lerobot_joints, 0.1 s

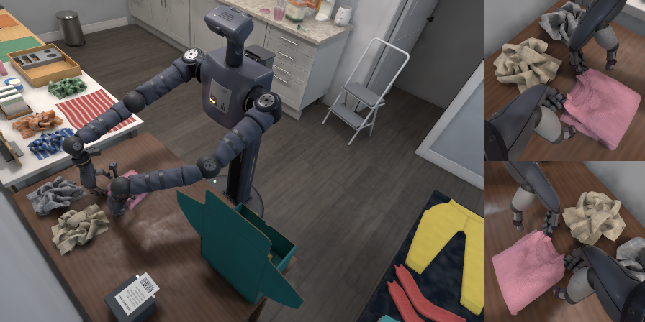R joints 66 11 -53 30 74 -84 -16, 626 -139 42, -59 3 -81, 67 57 -47, 44, tips 15 17 124, 21 76 125, 4 76 126, -12 77 122, -27 78 109. L joints 65 2 -58 38 70 -76 11, 614 -7 41, -57 -14 -81, -77 43 47, 44, tips 15 -17 124, 21 -76 125, 4 -76 125, -13 -77 122, -28 -78 109. Torso joints 704. Base. Camera 877 757 1057, -56 -43 -71, -69 72 11
{"right_j1.pos": 66.5, "right_j2.pos": 11.0, "right_j3.pos": -53.2, "right_j4.pos": 30.1, "right_j5.pos": 73.7, "right_j6.pos": -83.9, "right_j7.pos": -16.0, "right_grip.pos": 46, "right_thumb_x.pos": 15.1, "right_thumb_y.pos": 17.3, "right_thumb_z.pos": 124.5, "right_index_x.pos": 21.2, "right_index_y.pos": 76.0, "right_index_z.pos": 125.3, "right_middle_x.pos": 4.0, "right_middle_y.pos": 76.3, "right_middle_z.pos": 125.6, "right_ring_x.pos": -12.4, "right_ring_y.pos": 76.5, "right_ring_z.pos": 121.5, "right_little_x.pos": -27.4, "right_little_y.pos": 78.3, "right_little_z.pos": 109.4, "left_j1.pos": 64.6, "left_j2.pos": 1.7, "left_j3.pos": -58.0, "left_j4.pos": 37.6, "left_j5.pos": 70.0, "left_j6.pos": -76.2, "left_j7.pos": 10.9, "left_grip.pos": 46, "left_thumb_x.pos": 15.3, "left_thumb_y.pos": -17.3, "left_thumb_z.pos": 124.1, "left_index_x.pos": 21.2, "left_index_y.pos": -76.2, "left_index_z.pos": 125.0, "left_middle_x.pos": 3.9, "left_middle_y.pos": -76.3, "left_middle_z.pos": 125.1, "left_ring_x.pos": -12.5, "left_ring_y.pos": -76.6, "left_ring_z.pos": 121.6, "left_little_x.pos": -27.9, "left_little_y.pos": -78.5, "left_little_z.pos": 109.0, "t1.pos": 703.6, "forward.pos": 0.0, "left.pos": 0.0, "turn_left.pos": 0.0}

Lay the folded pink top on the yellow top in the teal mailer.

{"right_j1.pos": 66.2, "right_j2.pos": 11.9, "right_j3.pos": -53.0, "right_j4.pos": 32.0, "right_j5.pos": 73.6, "right_j6.pos": -84.0, "right_j7.pos": -15.2, "right_grip.pos": 46, "right_thumb_x.pos": 15.0, "right_thumb_y.pos": 16.9, "right_thumb_z.pos": 124.6, "right_index_x.pos": 21.2, "right_index_y.pos": 76.5, "right_index_z.pos": 125.6, "right_middle_x.pos": 3.9, "right_middle_y.pos": 76.3, "right_middle_z.pos": 125.6, "right_ring_x.pos": -12.3, "right_ring_y.pos": 75.8, "right_ring_z.pos": 121.5, "right_little_x.pos": -27.3, "right_little_y.pos": 78.2, "right_little_z.pos": 109.2, "left_j1.pos": 64.3, "left_j2.pos": 2.8, "left_j3.pos": -57.9, "left_j4.pos": 40.0, "left_j5.pos": 69.8, "left_j6.pos": -76.3, "left_j7.pos": 11.8, "left_grip.pos": 45, "left_thumb_x.pos": 15.3, "left_thumb_y.pos": -17.7, "left_thumb_z.pos": 124.1, "left_index_x.pos": 21.2, "left_index_y.pos": -76.1, "left_index_z.pos": 125.0, "left_middle_x.pos": 4.1, "left_middle_y.pos": -75.9, "left_middle_z.pos": 125.1, "left_ring_x.pos": -12.4, "left_ring_y.pos": -76.1, "left_ring_z.pos": 121.6, "left_little_x.pos": -28.1, "left_little_y.pos": -78.2, "left_little_z.pos": 109.2, "t1.pos": 703.6, "forward.pos": 0.0, "left.pos": 0.0, "turn_left.pos": 0.0}
